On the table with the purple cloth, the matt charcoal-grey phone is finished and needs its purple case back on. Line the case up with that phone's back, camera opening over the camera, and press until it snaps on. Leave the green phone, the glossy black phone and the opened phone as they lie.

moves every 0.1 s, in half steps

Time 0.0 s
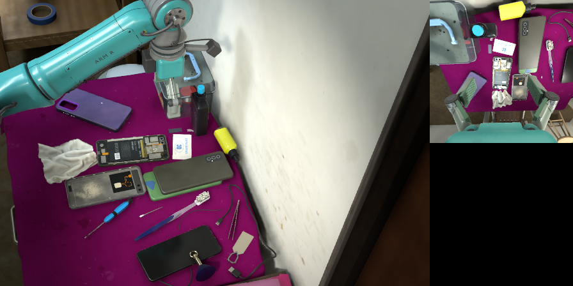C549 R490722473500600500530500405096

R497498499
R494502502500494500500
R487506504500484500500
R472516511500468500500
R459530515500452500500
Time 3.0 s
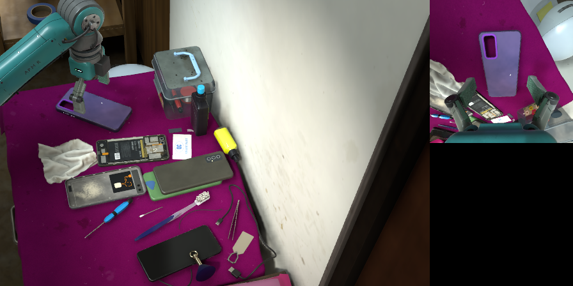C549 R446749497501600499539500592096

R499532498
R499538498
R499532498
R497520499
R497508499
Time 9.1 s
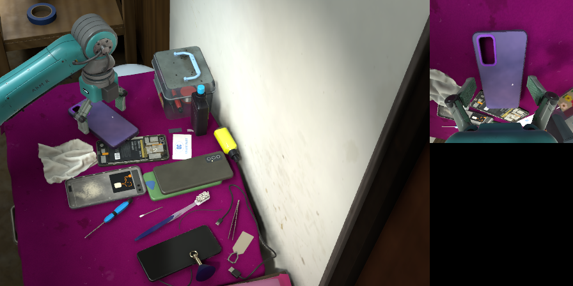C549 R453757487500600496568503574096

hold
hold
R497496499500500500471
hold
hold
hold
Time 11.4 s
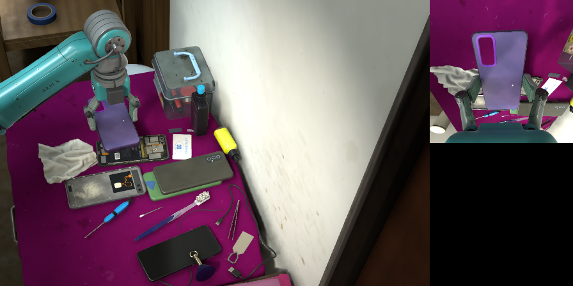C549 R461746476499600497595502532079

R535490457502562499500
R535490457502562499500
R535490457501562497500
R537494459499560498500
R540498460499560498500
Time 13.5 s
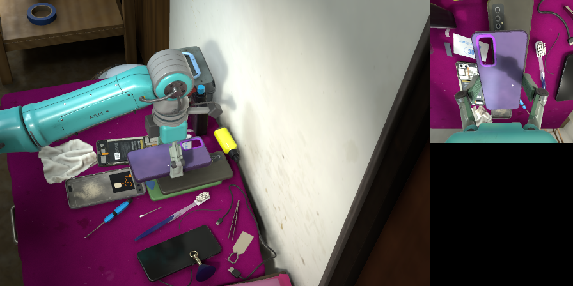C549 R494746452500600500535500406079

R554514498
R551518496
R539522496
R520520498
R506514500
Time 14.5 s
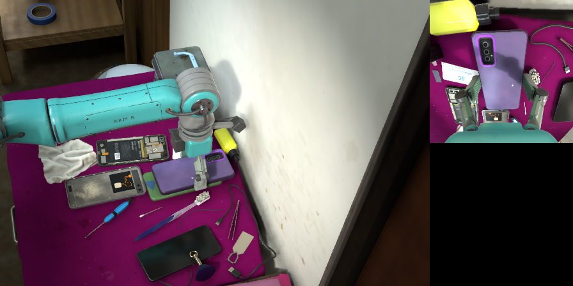C549 R505756452501600500535500406079

hold
hold
R498502501
R498508501
R497512499
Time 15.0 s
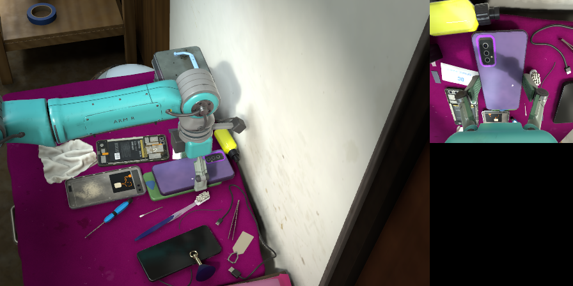C549 R505756452501600500535500406079

R496516499
R495520497
R495524497
R493526498
R493526498
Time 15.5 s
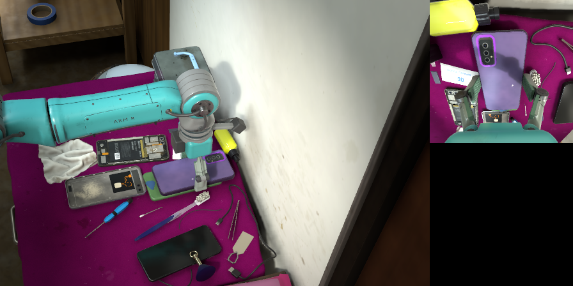C549 R506756452501600500535500406080

hold
hold
R496514499
R497504499501500502510
R497502499501500502509
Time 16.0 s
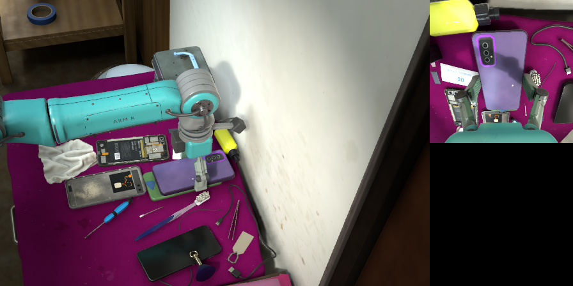C549 R506756452501600500535500406079

hold
hold
hold
R497496499
R497490499
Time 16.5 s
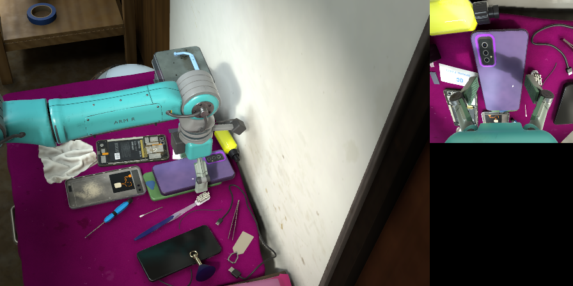C549 R505757452500600500535500406089

R498462501
R498432501500500500508
R498418501
R497426499500500500500
R499452498
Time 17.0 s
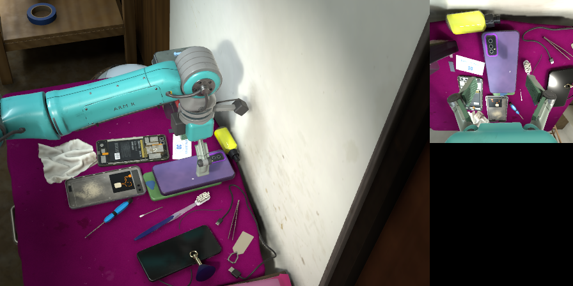C549 R505741452501600500535500406096

hold
hold
hold
hold
hold
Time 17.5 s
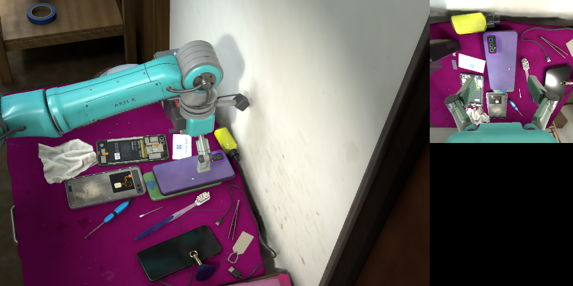C549 R505739452500600500535500406096

hold
hold
hold
hold
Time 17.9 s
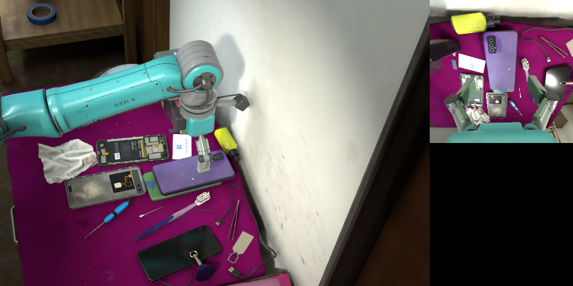C549 R505739452500600500535500406096

hold
hold
hold
hold
hold
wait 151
done
